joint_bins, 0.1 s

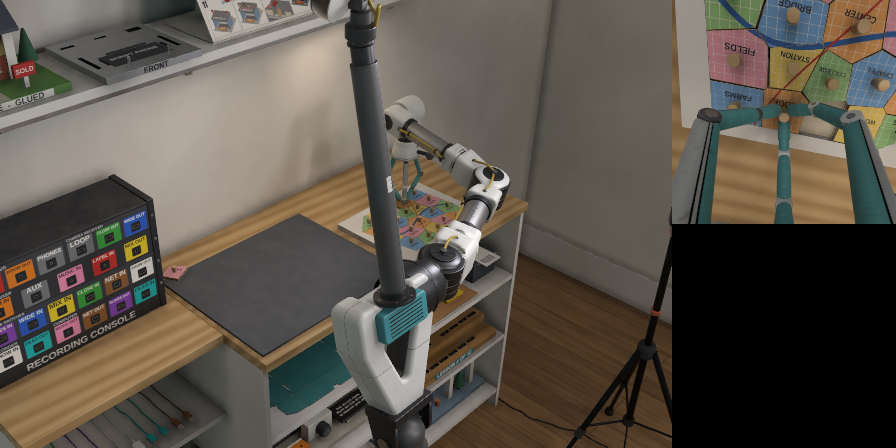R joints 111 76 -85 77 89 -103 -71, 558 -661 32, 0 0 -100, 30 95 0, 8, tips 0 -10 199, 9 5 199, -10 6 199. Torso joints 197. Base. Camera -839 1088 1332, 59 -61 -53, -72 -69 0

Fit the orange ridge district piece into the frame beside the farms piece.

128 128 128 128 128 128 128 0 128 126 129 132 130 130 123 130 130 128 128 128 128
